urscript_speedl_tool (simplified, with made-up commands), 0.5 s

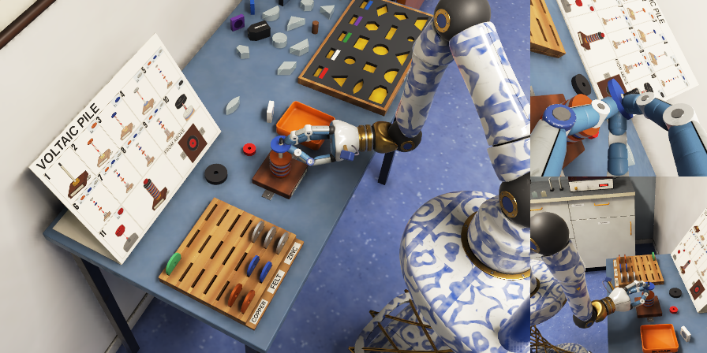R 53 1057 829, -100 7 -4, -7 -50 87, 2, tips 0 -8 145, 11 6 146, -6 2 145. Base. Camera 1171, 0 82 57, 100 0 0

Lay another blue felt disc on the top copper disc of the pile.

speedl(in_tool([-0.039, -0.022, 0.004, 0.00, 0.00, 0.00]), a=5)
rq_move(255)
set_thumb([0.000, 0.000, 0.000])
set_index([0.000, 0.000, 0.000])
set_middle([0.000, 0.000, 0.000])
set_base([0.000, 0.000, 0.000])
